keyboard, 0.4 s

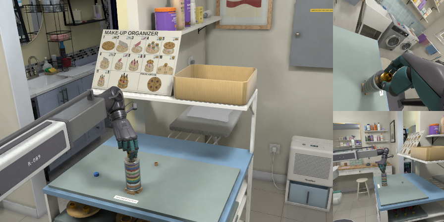R -157 597 1143, 1 100 0, 49 0 -87, 22, tips 15 29 122, 24 67 123, 6 66 123, -8 28 64, -17 31 57. Base. Camera 775, -1 35 94, 100 4 0

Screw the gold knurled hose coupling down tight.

> a1 z4 thumb -3 -20 6 index 1 11 2 middle 0 11 3 ring 0 -1 1
